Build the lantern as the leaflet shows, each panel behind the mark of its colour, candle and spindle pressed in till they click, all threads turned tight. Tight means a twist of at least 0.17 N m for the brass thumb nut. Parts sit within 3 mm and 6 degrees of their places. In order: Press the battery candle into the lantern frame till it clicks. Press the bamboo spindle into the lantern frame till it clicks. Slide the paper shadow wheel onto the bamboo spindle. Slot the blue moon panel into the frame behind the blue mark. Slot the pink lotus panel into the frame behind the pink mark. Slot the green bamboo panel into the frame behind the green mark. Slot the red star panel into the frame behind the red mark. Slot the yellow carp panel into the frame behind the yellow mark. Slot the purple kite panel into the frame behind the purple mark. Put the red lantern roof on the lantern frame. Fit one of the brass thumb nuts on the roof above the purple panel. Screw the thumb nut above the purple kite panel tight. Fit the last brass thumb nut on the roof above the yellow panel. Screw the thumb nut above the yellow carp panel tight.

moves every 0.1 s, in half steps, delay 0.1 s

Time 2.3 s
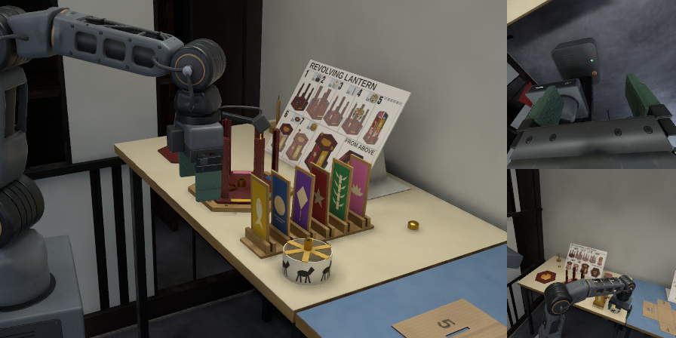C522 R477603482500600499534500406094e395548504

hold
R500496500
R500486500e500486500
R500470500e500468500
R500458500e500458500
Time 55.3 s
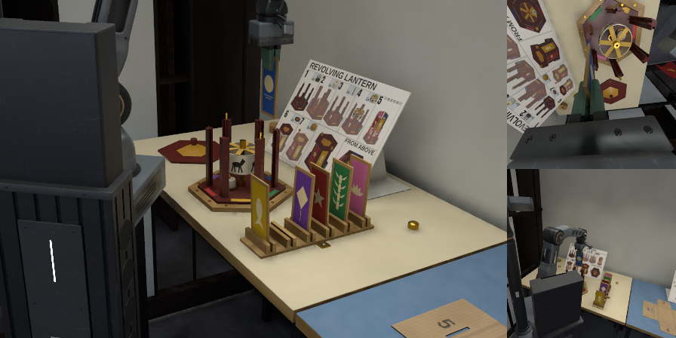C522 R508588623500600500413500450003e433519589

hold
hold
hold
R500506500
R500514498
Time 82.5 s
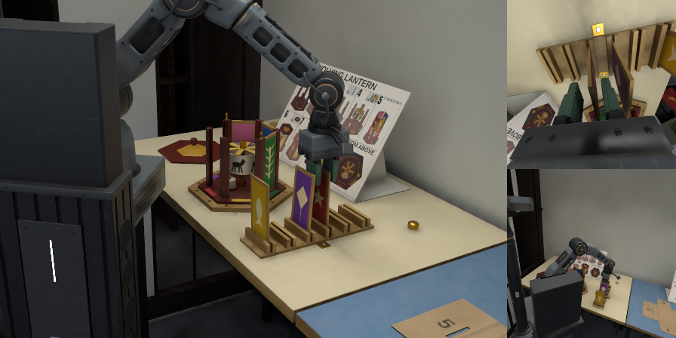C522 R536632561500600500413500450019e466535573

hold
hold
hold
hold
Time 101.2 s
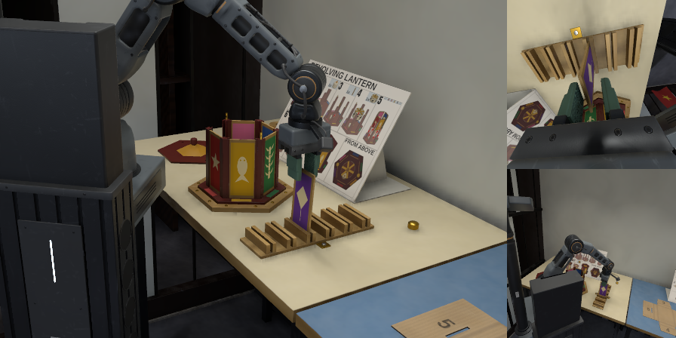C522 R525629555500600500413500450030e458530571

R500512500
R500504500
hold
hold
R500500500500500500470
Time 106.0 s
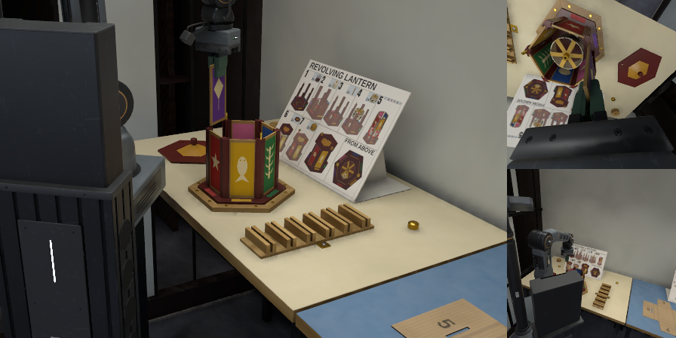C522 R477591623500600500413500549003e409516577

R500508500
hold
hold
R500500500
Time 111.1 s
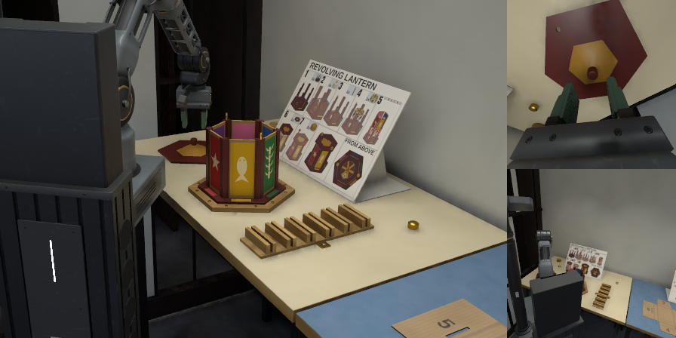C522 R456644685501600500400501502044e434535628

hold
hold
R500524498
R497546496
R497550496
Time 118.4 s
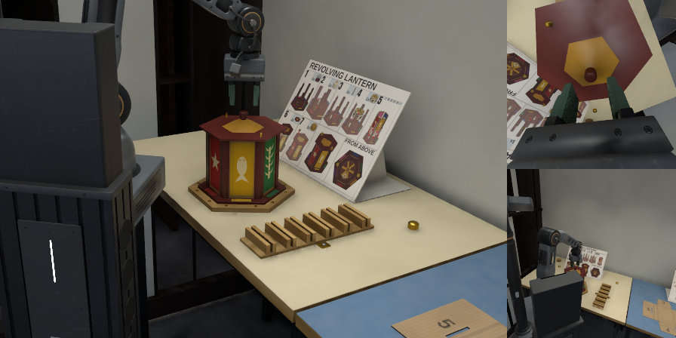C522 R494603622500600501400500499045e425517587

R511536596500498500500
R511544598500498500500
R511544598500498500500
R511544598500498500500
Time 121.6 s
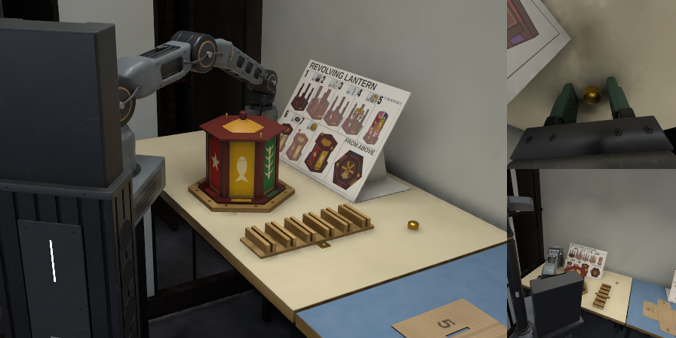C522 R505663707500600500400500491045e460580644

hold
R500500500500500500494
hold
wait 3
R500500500500500500494
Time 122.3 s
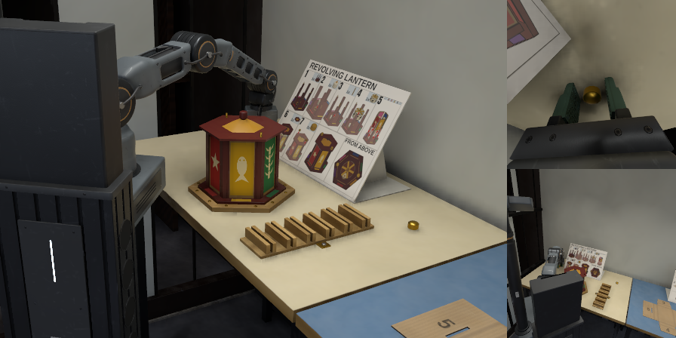C522 R505663707500600500400500491039e460580644

hold
R500500500500500500494
hold
R500500500500500500494
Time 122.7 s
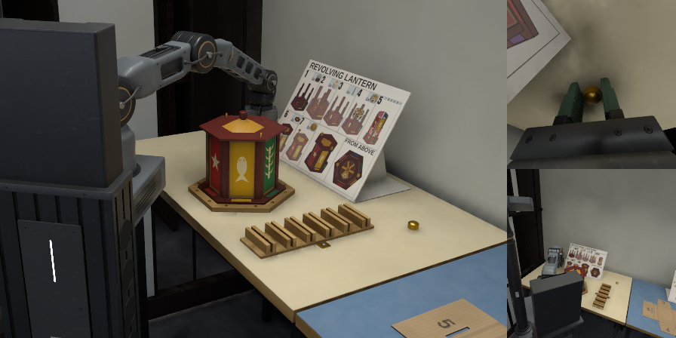C522 R505663707500600500400500491027e460580644

hold
R500500500500500500494
hold
hold
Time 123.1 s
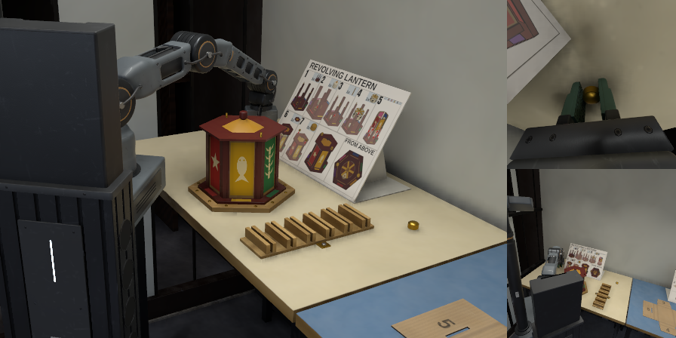C522 R505663707500600500400500491022e460580644

R500496500500498500500
R500480498500486500494
R500462498500472500500
R497454494500454500500
R496452491500440500500
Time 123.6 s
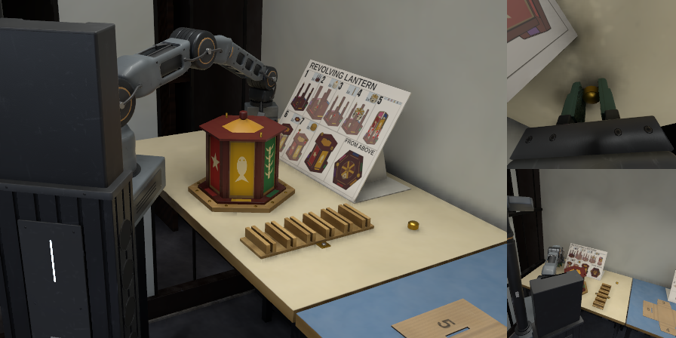C522 R505657707500600500404500471022e459574643

R495454483500434500500
R494456477500434500500
R493460471500432500500
R490464465500432500500
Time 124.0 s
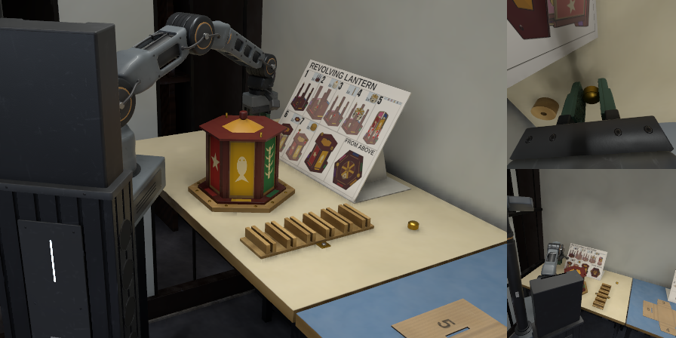C522 R504648703500600501425501433022e457563639

R487466460500432500500
R486468458498434498500
R488470455498432498500
R488470455500432500500
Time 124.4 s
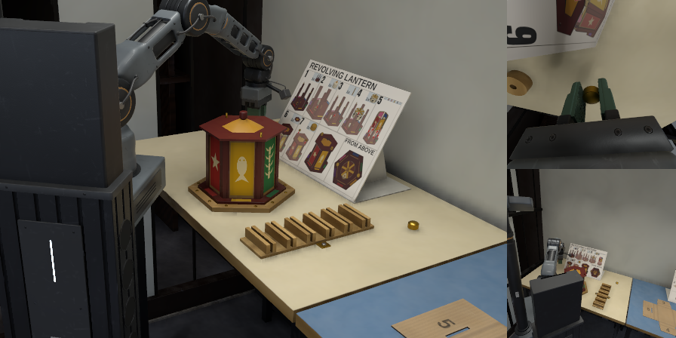C522 R501641693501600500473500404022e455551633

R488470455500434500500
R486470456498434500500
R486470456498432500500
R486470456500432500500
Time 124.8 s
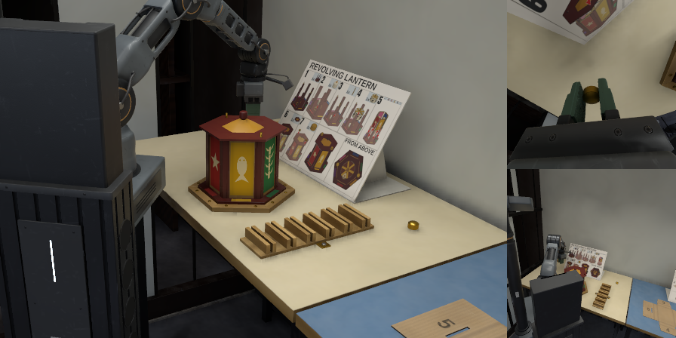C522 R498635685501600500516500401022e451542626

R488468455500432500500
R488468455498434500500
R488470455498434500500
R486470456500432500500
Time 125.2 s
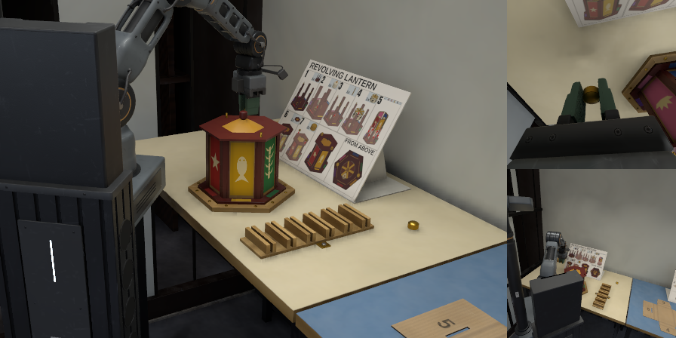C522 R495627674500600500566500425022e447534619

R486470456500432500500
R488470455500432500500
R488470455498432500500
R486470456498434500500
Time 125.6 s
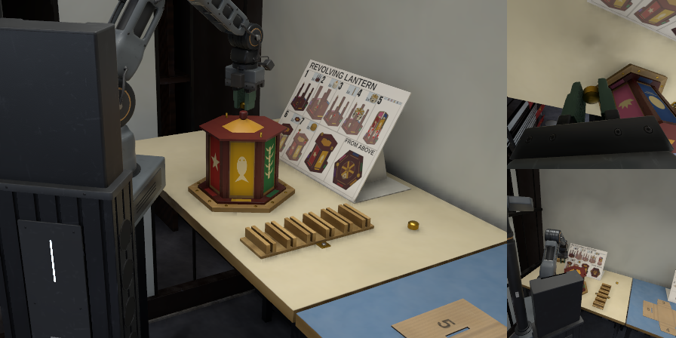C522 R492622666500600501592500461022e442527611

R486470454500434498500
R488470453500432500500
R488470455500432500500
R488470457500432500500
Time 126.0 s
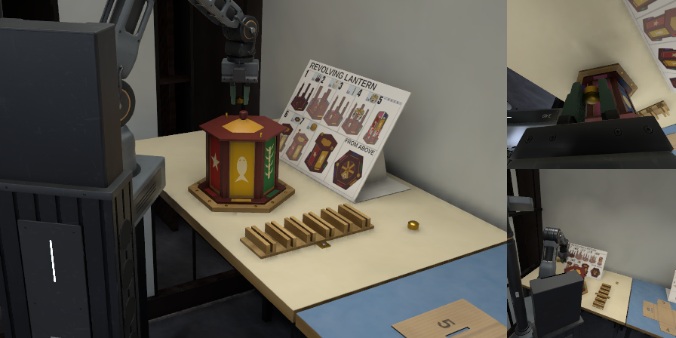C522 R489615656500600500599500510022e436522603

R486470456500432500500
R486470456498432500500
R488470455498434498500
R488470455500434498500
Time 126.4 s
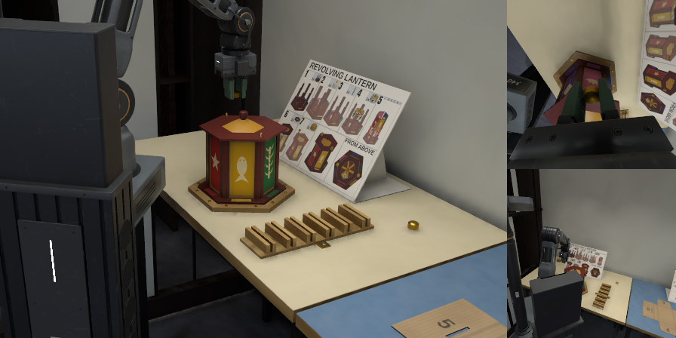C522 R486608645500600500579500562022e430519595

R486472458500432500500
R487476460500432500500
R489486463498432500500
R492496469498432500500
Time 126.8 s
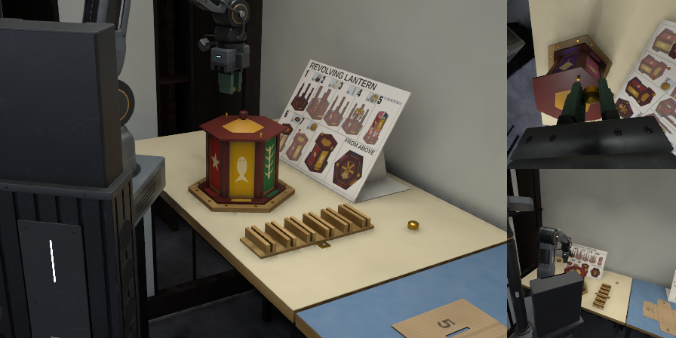C522 R483603638501600501545499589022e423517588

R494508477500432500500
R495518483500434500500
R498526486500438498500
R499532492500446500500
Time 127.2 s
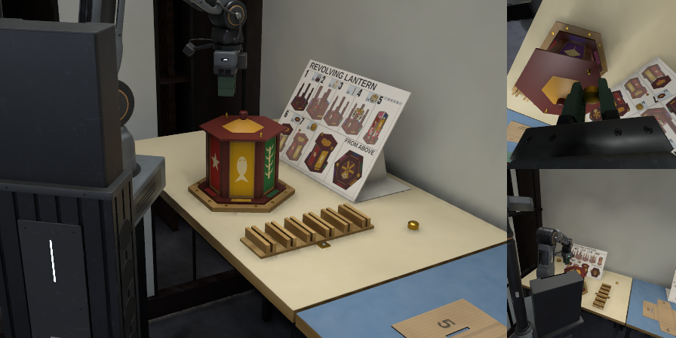C522 R482607632500600500492500600022e422517587

R500530498500464500500
R500524500500480500500
R498512500
hold
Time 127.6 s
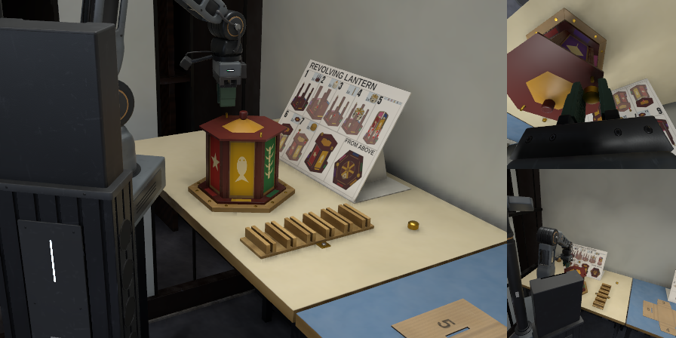C522 R481612632500600500474500596022e424517588

R500500500
hold
hold
R500508500
R500516502500500498500
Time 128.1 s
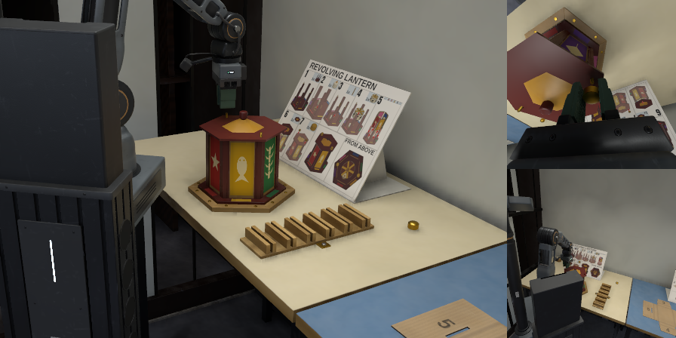C522 R481612632500600500474500596022e424517588

R502520502
R500520502
R500518500
R500514500
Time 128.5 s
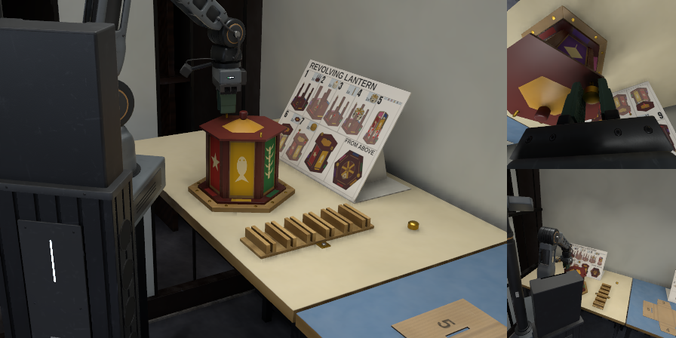C522 R482616632501600500474500596022e426517590

R502510500
R500510500
R500506500
hold
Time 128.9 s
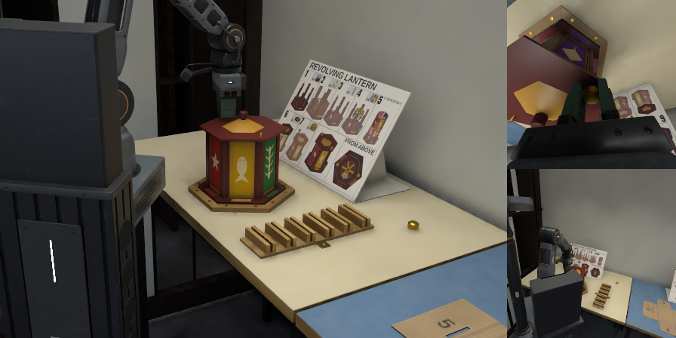C522 R482618632501600500474500596022e427518591

hold
hold
R502502500500516500500
R500502500500534500500
R500502500500556500500
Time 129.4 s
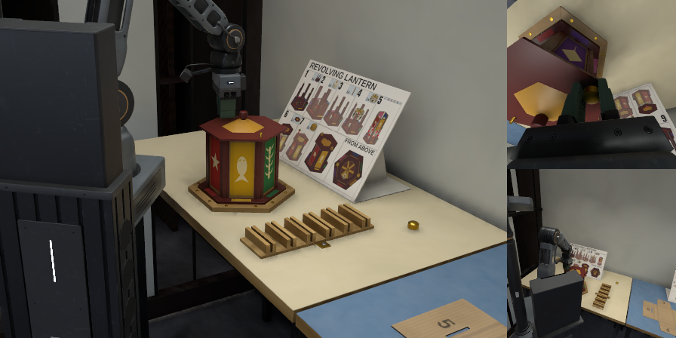C522 R482618632501600500481500598022e427518591

R500502502500576500500
R502502502500596500500
R502502502500610502500
R502502502500616502500
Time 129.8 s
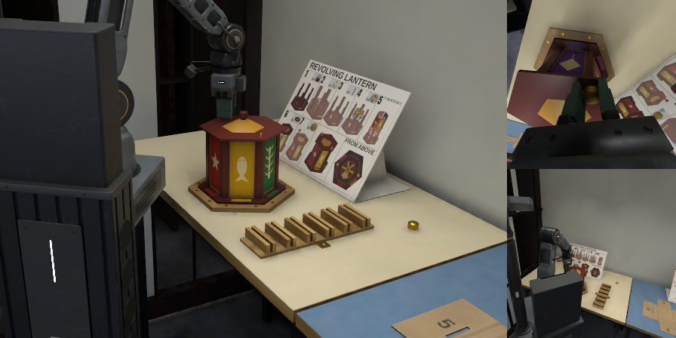C522 R482618633501600499540500592022e428518591

R502502502500618500500
R502502502500618500500
R502502502500618500500
R502502502500616500500
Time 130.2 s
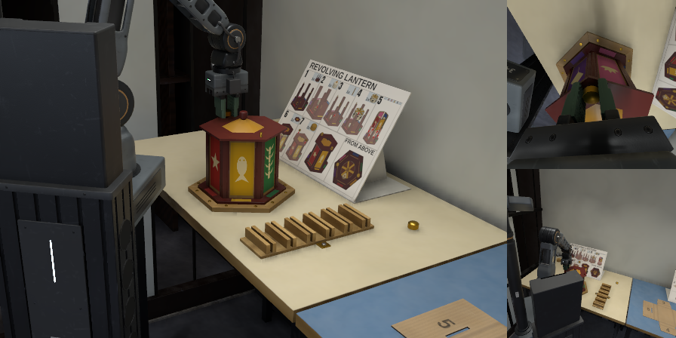C522 R482618633500600499598500519022e428518591

R502502500502618502500
R502502500502618502500
R502502500500618500500
R502502500500618502500
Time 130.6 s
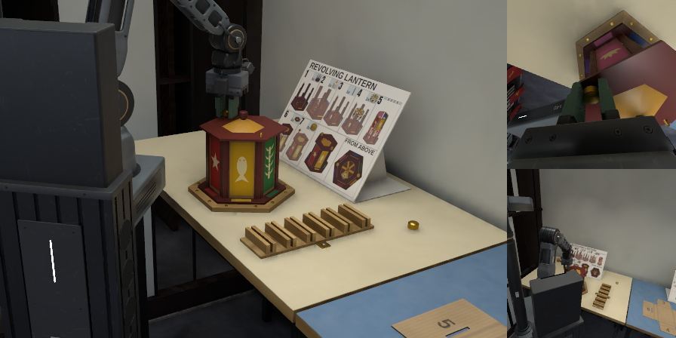C522 R482618633500600500585500447022e428518591

R502502500500616502500
R502502500500618500500
R502502500500618500500
R502502500502618500500
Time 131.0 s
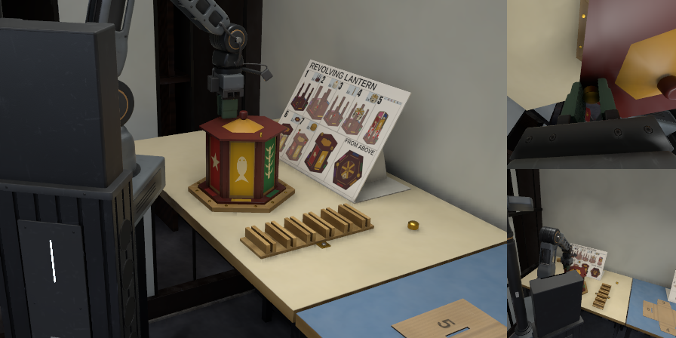C522 R482618632500600500515500401022e428518591

R502502500502616500500
R502502500500616502500
R502502500502616500500
R500502500502618500500
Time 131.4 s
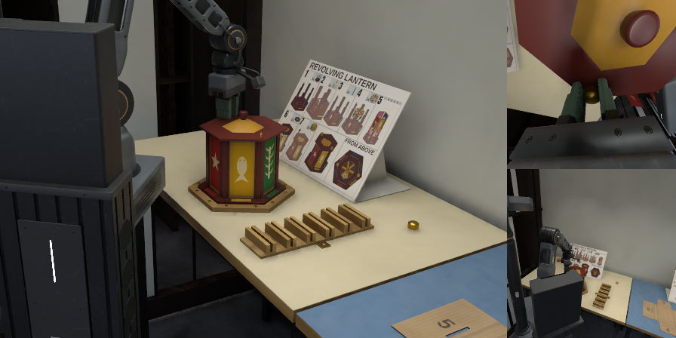C522 R482618632500600500435500424022e428518591

R500502500500618500500
R500502500500618500500
R500502500500618500500
R500502500500618500500
